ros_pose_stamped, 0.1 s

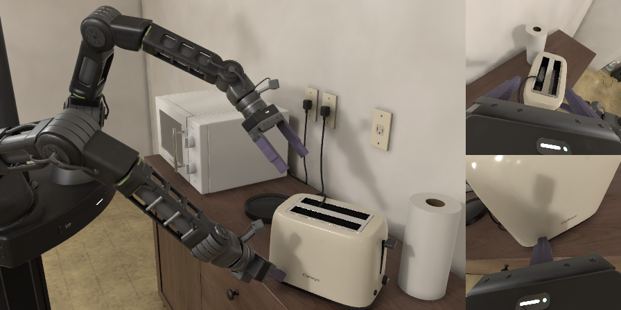R 705 2 42, 44 62 -65, 82 -58 0, 0. L 705 123 299, 68 -16 -72, -23 -97 0, 110. Camera 886 -912 708, -29 89 -36, 95 31 -1
right_pose: {position: {x: 0.7048, y: 0.0019, z: 0.0418}, orientation: {x: -0.806, y: -0.418, z: -0.374, w: 0.191}}
right_gripper: {position: 0.0000}
left_pose: {position: {x: 0.7055, y: 0.1232, z: 0.2990}, orientation: {x: 0.920, y: -0.106, z: 0.374, w: 0.045}}
left_gripper: {position: 0.1100}

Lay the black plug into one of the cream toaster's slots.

right_pose: {position: {x: 0.6970, y: 0.0226, z: 0.0429}, orientation: {x: -0.812, y: -0.404, z: -0.379, w: 0.187}}
right_gripper: {position: 0.0004}
left_pose: {position: {x: 0.7052, y: 0.1243, z: 0.2991}, orientation: {x: 0.920, y: -0.106, z: 0.374, w: 0.046}}
